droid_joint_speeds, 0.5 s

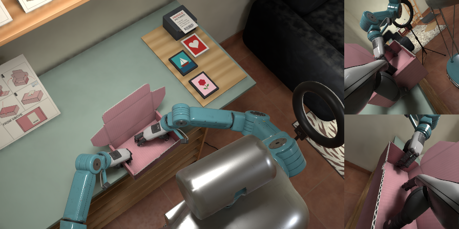R joints 40 26 -52 102 47 -64 -12, 454 -39 837, 6 0 -100, 43 90 2, 96, tips 18 -9 123, 21 105 125, 4 107 125. L joints 47 38 -54 99 79 -66 -44, 437 111 850, 0 -3 -100, -7 100 -3, 4, tips 15 -37 123, 21 -56 124, 5 -56 122. Torso joints 319. Base. Camera 10 235 2191, 33 -27 -90, -60 -80 3

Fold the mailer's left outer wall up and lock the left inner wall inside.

[0.24, 0.09, 0.16, 0.31, 0.23, -0.40, 0.18, 0.00, -0.006, -0.008, 0.000, 0.000, 0.000, 0.000, -0.002, 0.001, -0.002, 0.13, -0.12, 0.00, -0.27, 0.07, -0.10, -0.18, 1.00, 0.002, 0.001, 0.001, 0.000, 0.000, 0.000, 0.000, 0.000, 0.000, 0.001, 0.000, 0.000, 0.000]
